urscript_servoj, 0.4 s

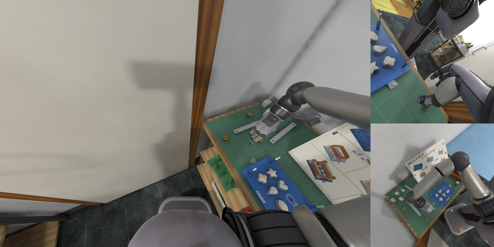R joints 162 56 2 103 -27 -82 -119, 356 -284 917, 0 -2 -100, -54 84 -1, 32, tips 13 8 105, 13 70 106, 5 36 62, -8 34 55. Torso joints 686. Base. Head 0 54. Camera 124 -2 1349, 58 0 -81, 0 -100 0
servoj([2.8235, 0.9802, 0.0319, 1.7967, -0.4656, -1.4388, -2.0758])
rq_move(154)
set_thumb([0.013, 0.008, 0.105])
set_index([0.013, 0.070, 0.106])
set_middle([0.005, 0.036, 0.062])
set_ring([-0.008, 0.034, 0.055])
set_torso([0.686])
set_base([0.000, 0.000, 0.0000])
set_head([-0.0010, 0.9493])

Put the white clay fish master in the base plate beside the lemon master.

servoj([2.7316, 0.9518, 0.0615, 1.6431, -0.5316, -1.3131, -1.7139])
rq_move(152)
set_thumb([0.012, 0.008, 0.105])
set_index([0.012, 0.069, 0.105])
